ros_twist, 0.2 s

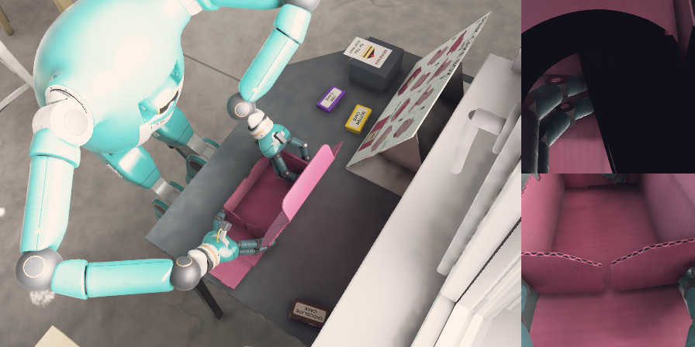R 499 -157 24, 8 86 -50, 100 -9 1, 126, tips 0 -76 144, 12 73 146, -12 72 146. L 545 40 36, 73 -3 -68, 5 100 2, 23, tips 0 18 143, 12 -24 146, -12 -19 145. Base. Camera 916 -529 1185, -35 38 -86, 84 53 -11

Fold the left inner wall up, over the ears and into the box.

right_twist: {linear: {x: 0.000, y: 0.000, z: 0.000}, angular: {x: 0.00, y: 0.00, z: 0.00}}
right_gripper: {position: 0.116}
right_thumb: {thumb_x: 0.000, thumb_y: 0.000, thumb_z: 0.000}
right_index: {index_x: 0.000, index_y: 0.000, index_z: 0.000}
right_middle: {middle_x: 0.000, middle_y: 0.000, middle_z: 0.000}
left_twist: {linear: {x: 0.002, y: 0.001, z: -0.001}, angular: {x: 0.00, y: 0.00, z: 0.00}}
left_gripper: {position: 0.010}
left_thumb: {thumb_x: 0.000, thumb_y: -0.017, thumb_z: -0.005}
left_index: {index_x: 0.000, index_y: 0.014, index_z: -0.003}
left_middle: {middle_x: 0.000, middle_y: 0.013, middle_z: -0.002}
cmd_vel: {linear: {x: 0.000, y: 0.000}, angular: {z: 0.00}}
